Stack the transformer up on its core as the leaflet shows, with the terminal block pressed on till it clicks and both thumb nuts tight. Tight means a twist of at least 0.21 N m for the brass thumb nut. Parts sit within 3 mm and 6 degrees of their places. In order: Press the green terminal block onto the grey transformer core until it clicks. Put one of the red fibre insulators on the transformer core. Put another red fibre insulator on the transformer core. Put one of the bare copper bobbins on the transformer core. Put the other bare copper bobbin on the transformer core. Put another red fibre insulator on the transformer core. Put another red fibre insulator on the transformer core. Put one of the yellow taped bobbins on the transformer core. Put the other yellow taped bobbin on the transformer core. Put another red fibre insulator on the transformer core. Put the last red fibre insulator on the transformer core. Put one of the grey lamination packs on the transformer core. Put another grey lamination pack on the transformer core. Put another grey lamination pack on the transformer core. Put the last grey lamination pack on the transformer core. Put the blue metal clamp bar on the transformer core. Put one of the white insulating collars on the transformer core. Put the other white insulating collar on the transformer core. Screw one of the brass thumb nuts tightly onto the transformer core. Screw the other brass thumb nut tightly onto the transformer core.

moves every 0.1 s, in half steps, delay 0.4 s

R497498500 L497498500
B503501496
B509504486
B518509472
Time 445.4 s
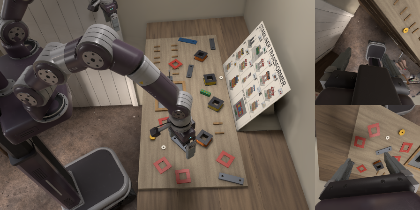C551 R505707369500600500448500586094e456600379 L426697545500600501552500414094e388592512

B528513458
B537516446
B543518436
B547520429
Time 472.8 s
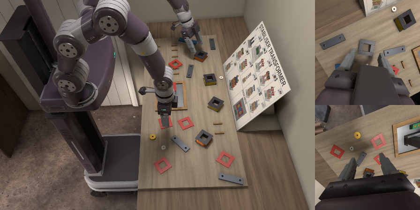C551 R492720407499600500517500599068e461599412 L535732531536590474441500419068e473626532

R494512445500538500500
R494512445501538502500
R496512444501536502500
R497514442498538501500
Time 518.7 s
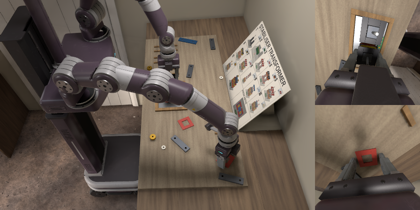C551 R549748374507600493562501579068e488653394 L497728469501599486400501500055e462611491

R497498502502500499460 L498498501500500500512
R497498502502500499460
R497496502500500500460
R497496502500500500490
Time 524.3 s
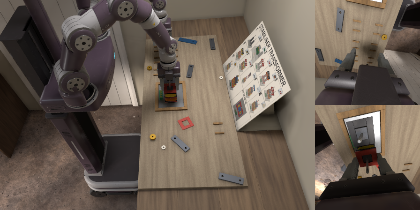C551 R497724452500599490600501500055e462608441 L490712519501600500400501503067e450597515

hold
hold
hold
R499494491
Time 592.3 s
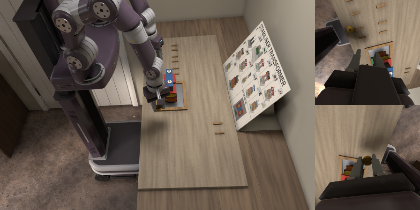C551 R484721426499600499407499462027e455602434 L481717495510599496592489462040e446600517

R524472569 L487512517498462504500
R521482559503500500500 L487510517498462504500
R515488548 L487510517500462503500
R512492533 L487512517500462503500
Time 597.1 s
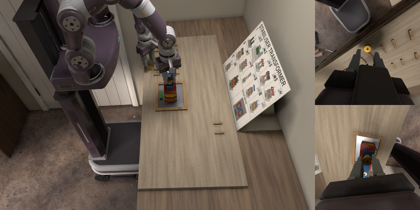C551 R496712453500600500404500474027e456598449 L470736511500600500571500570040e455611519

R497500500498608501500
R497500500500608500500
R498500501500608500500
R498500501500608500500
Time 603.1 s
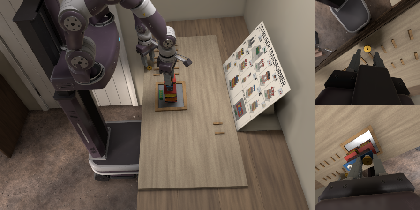C551 R496712453499600501476500403034e456598449 L470736511500600500571500570040e455611519

hold
R497498500500500500466
hold
hold
hold
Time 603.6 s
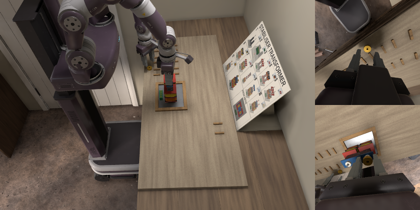C551 R497712453499600500486500401034e456598450 L470736511500600500571500570040e455611519

R498498501500524500500
R498498501500568500500
R498498501500602500500
R498498501500612500500
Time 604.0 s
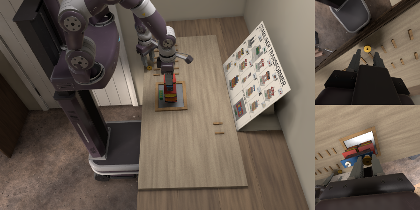C551 R496712453499600500486500401027e456598449 L470736511500600500571500570040e455611519

R498498501498614501500
R498498501498612501500
R498498501498612501500
R498498501498614501500
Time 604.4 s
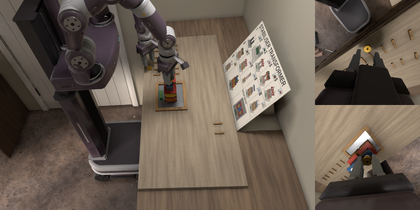C551 R496712453500600501438500422027e456598449 L470735511500600500571500570040e455611519

R498498501500614500500
R498498501500612500500
R498498501500612500500
R498498501500614500500
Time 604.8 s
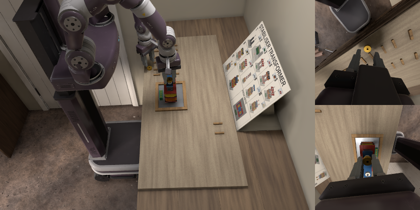C551 R496712453500600500400500493027e456598449 L470735511500600500571500570040e455611519

R498498501501614502500
R498498501501612502500
R498498501498612501500
R498498501498614501500
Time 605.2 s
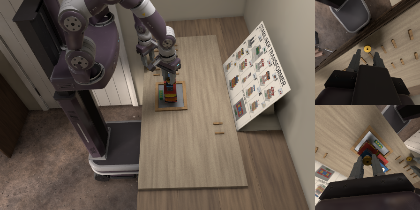C551 R496712453500600500427500569027e456597449 L470735511500600500571500570040e455611519

R498498501500614500500
R498498501500612500500
R497498500500612500500
R497498500498614501500
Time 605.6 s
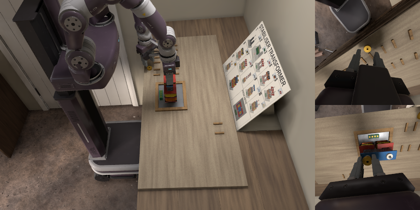C551 R496712453499600500502500600027e456598449 L470735511500600500571500570040e455611519

R497498500498614501500
R498498501498612501500
R498500501498612501500
R498500501498614501500
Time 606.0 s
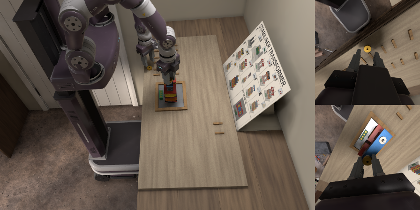C551 R496712453499600501575500566027e456597449 L470736511500600500571500570040e455611519

R498500501500614500500
R498500501500612500500
R498500501498612501500
R498500501498612501500
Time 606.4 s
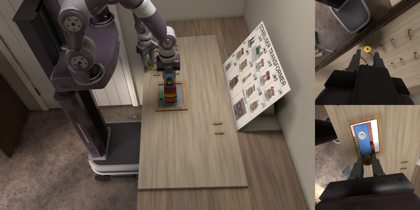C551 R496712453499600500599501489027e457597449 L470735511500600500571500570040e455611519

R498500501500588500500
R498500501500544500500
R498500501500512500500
Re487506499
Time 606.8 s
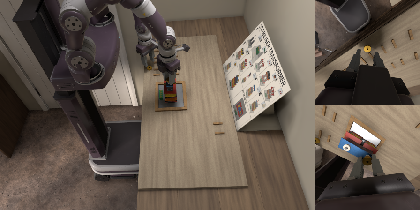C551 R496712453499600500559501419027e457597449 L470736511500600500571500570040e455611519

hold
hold
hold
R498500501500500500510
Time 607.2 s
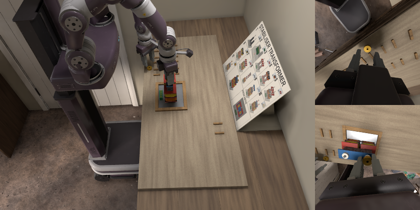C551 R496712453499600501532501405027e457597449 L470735511500600500571500570040e455611519

R498500501500500500507
hold
hold
R496498501500476500500
R496498501500432500500
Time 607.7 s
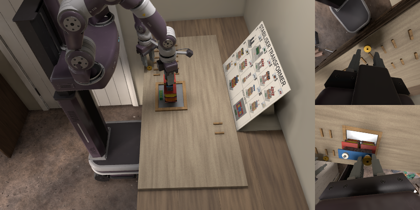C551 R496712453499600500532501405031e456598449 L470735511500600500571500570040e455611519

R497498500502398499500
R498498501502388499500
R497498500502388499500
R497498500502388499500
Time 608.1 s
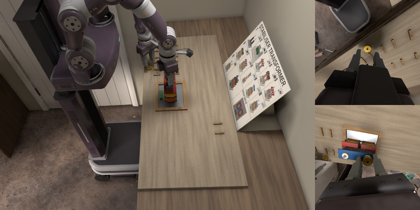C551 R496712453499600500538501408034e456598449 L470736511500600500571500570040e455611519

R499498498502388499500
R500498500500386500500
R498498501500386500500
R498498501502388499500
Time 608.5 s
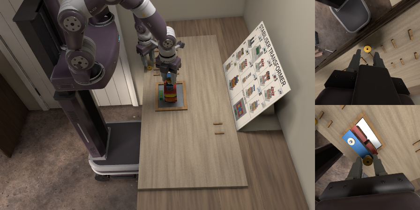C551 R496712453499600501592501461034e456598449 L470736511500600500571500570040e455611519

R498498501502388499500
R497498500500388500500
R497498500500386500500
R498498501502388499500
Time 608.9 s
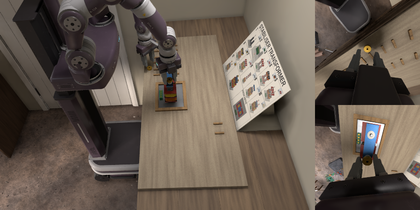C551 R497712453499600500591501542034e456598449 L470736511500600500571500570040e455611519

R498498501502388499500
R496498501500388500500
R496498501500386500500
R498498501502386499500
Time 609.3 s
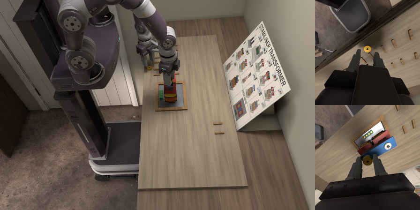C551 R497712453499600500530500595034e456598449 L470736511500600500571500570040e455611519

R498500501502388499500
R497500500499388498500
R497498500499388498500
R498498501502388499500
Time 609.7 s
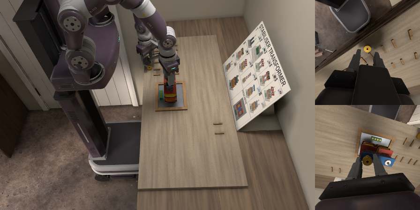C551 R496712453499600500450499587034e456598449 L470736511500600500571500570040e455611519

R498498501502388499500
R497498500500386500500
R497498500500386500500
R498498501502388499500
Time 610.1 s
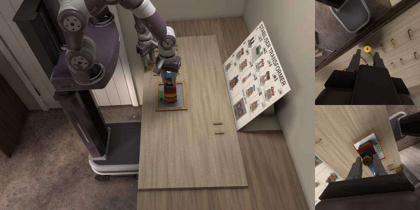C551 R496712453499600500402499522034e456598449 L470736511500600500571500570040e455611519

R498498501502388499500
R497498500502386499500
R497498500502412499500
R498498501500456500500
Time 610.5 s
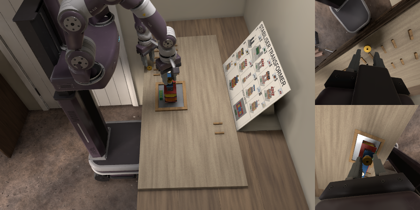C551 R496712453499600500418499443034e456598449 L470736511500600500571500570040e455611519

R498498501
hold
hold
hold
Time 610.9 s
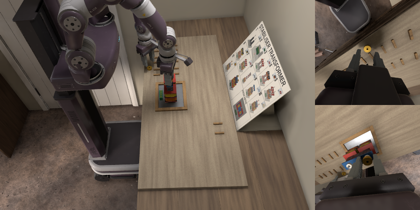C551 R496712453499600501480501402034e456598449 L470736511500600500571500570040e455611519

hold
R497500500
Re490504500
R497498500
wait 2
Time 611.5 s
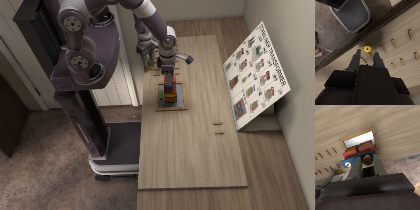C551 R496712453499600500486500401034e456598449 L470736511500600500571500570040e455611519

R497498500499500498466
hold
R497500500500500500500
hold
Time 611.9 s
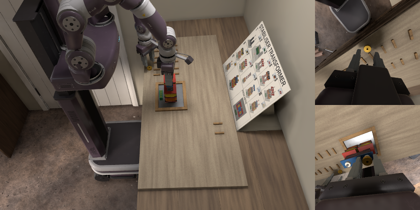C551 R496712453499600500486500401034e456598449 L470735511500600500571500570040e455611519

R497500500500508500500
R496500501500546500500
R496500501500588500500
R496500501500608500500
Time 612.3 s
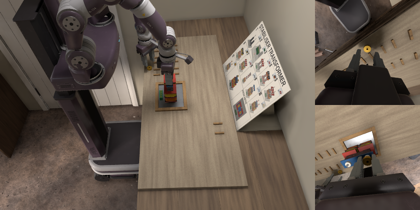C551 R497712453499600500486500401027e456598449 L470736511500600500571500570040e455611519

R496500501500614500500
R496500501500614500500
R496500501498614501500
R496500501498614501500
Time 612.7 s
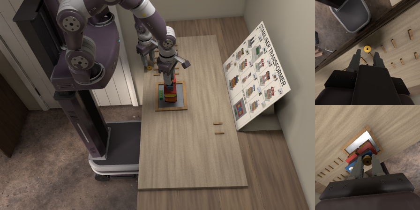C551 R496712453499600500446500416027e456598449 L470736511500600500571500570040e455611519

R496500501500612500500
R497500502501612502500
R497500502501614502500
R497500502500614503500
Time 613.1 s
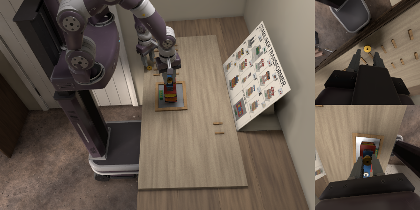C551 R496712453500600500401500484027e455598449 L470736511500600500571500570040e455611519

R497500502500612503500
R497500502500612500500
R497500502500614500500
R497500502500614500500
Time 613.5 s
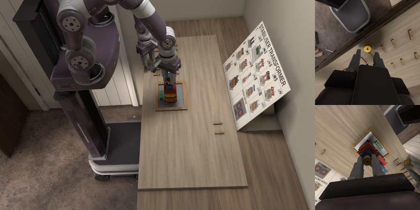C551 R496712453500600500416500553027e456598449 L470735511500600500571500570040e455611519

R497500502500614500500
R498500501500612500500
R498500501500612500500
R498500501498614501500
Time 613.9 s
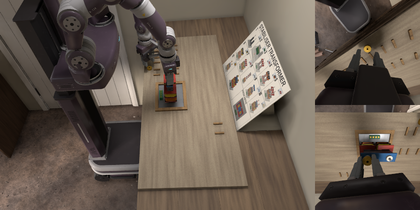C551 R496712453500600500493500600027e456598449 L470736511500600500571500570040e455611519

R498500501500614503500
R498500501500612500500
R498500501500612500500
R498500501500614500500
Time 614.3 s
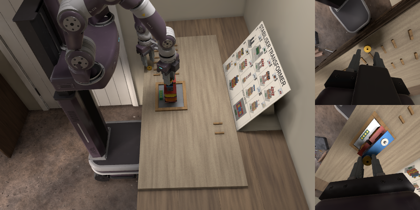C551 R496712453500600500569500573027e456598449 L470735511500600500571500570040e455611519

R497500500500614500500
R497500500498614501500
R497500500498612501500
R497500500500612500500
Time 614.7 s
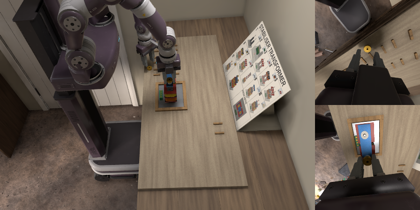C551 R496712453499600500600501498027e456598449 L470735511500600500571500570040e455611519

R497500500500606500500
R497500500500568500500
hold
hold
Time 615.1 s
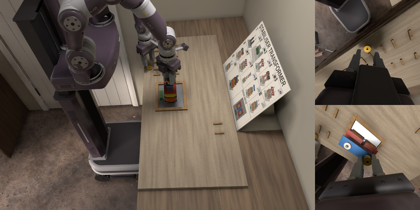C551 R496712453499600500566501425027e456598449 L470736511500600500571500570040e455611519

R497500500500500500500
hold
hold
R497500500500500500510
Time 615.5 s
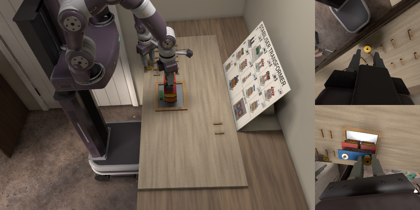C551 R497712453500600501531501405027e456598449 L470736511500600500571500570040e455611519

R497500500500498500508
R497500500500498500500
hold
R498498501500492500500
R498496501500454500500
R498498501500412500500
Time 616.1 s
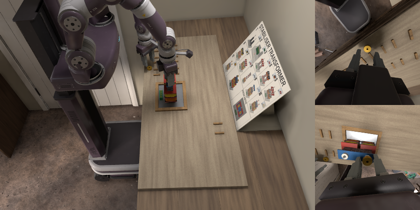C551 R496713453500600501531501405034e456598449 L470736511500600500571500570040e455611519

R498498501500392500500
R498498501502388499500
R498498501502386499500
R498498501502386499500
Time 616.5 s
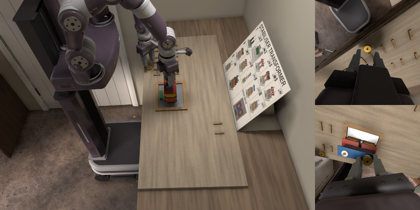C551 R496712453499600500552501414035e456598449 L470735511500600500571500570040e455611519

R498498501500388500500
R498498501500388500500
R497498500502386499500
R497498500502386499500
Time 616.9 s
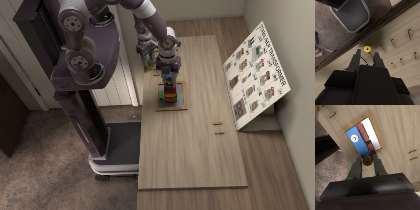C551 R496713453499600500598501480035e456598449 L470736511500600500571500570040e455611519

R496498501500388500500
R497500502500388500500
R498500501500386500500
R497498500500386500500
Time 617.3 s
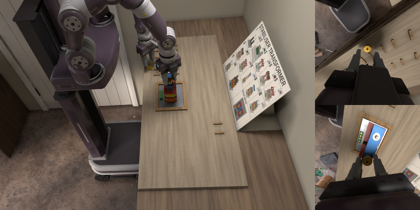C551 R497712453500600501581500559035e456598449 L470736511500600500571500570040e455611519

R497498500500388500500
R497498500502388499500
R497498500502386499500
R497498500500386500500
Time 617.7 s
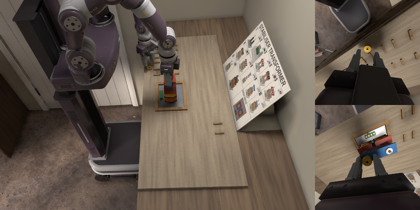C551 R496713453499600500511500599035e457598450 L470736511500600500571500570040e455611519

R498498501500388500500
R498498501500388500500
R498498501502388499500
R497498500502386499500
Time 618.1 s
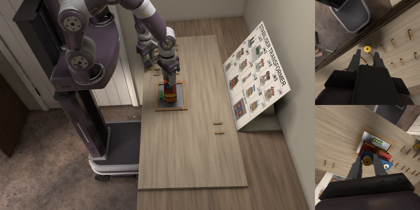C551 R496713453499600501434499575035e456598449 L470736511500600500571500570040e455611519

R497498500500386497500
R497498500500388497500
R498498501500388500500
R498500501500388500500
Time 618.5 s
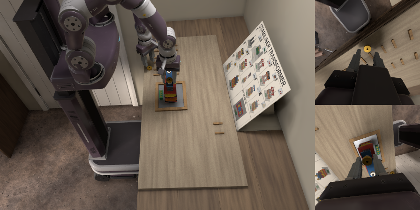C551 R496713453499600501401499512035e457598449 L470736511500600500571500570040e455611519

R498500501502388499500
R497498500502394499500
R497498500500432500500
R497498500500474500500
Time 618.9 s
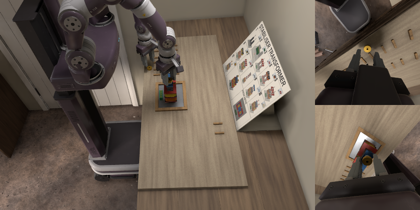C551 R496712453499600500431499427035e456598449 L470735511500600500571500570040e455611519

R498498501
hold
R498498501499502498466
hold
